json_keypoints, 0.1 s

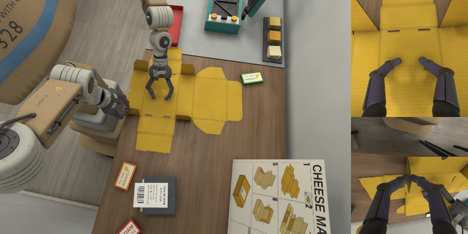R 315 -79 71, 18 20 -96, -17 97 17, 0, tips 0 -7 146, 0 7 146. L 419 28 18, 8 -58 -81, -99 -14 0, 38, tips 0 29 146, 0 -25 146. Base. Camera 584 -284 724, -10 32 -94, 97 25 -2
{"right": {"points": [293.3, -102.7, 186.4, 316.3, -88.3, 69.0, 312.9, -68.9, 72.5], "thumb": [0.0, -7.1, 145.8], "index": [0.0, 7.5, 146.4]}, "left": {"points": [409.9, 97.3, 115.7, 390.3, 24.2, 18.2, 447.5, 32.1, 17.9], "thumb": [0.0, 29.0, 145.8], "index": [0.0, -25.3, 146.0]}, "base": [0.0, 0.0, 0.000]}

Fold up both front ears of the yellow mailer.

{"right": {"points": [311.8, -100.7, 194.2, 335.0, -86.4, 76.9, 331.5, -66.6, 80.4], "thumb": [0.0, 3.3, 141.1], "index": [0.0, -7.9, 138.8]}, "left": {"points": [407.9, 97.1, 102.7, 376.5, 24.1, 3.9, 457.8, 35.2, 3.9], "thumb": [0.0, 33.5, 147.3], "index": [0.0, -45.3, 149.0]}}
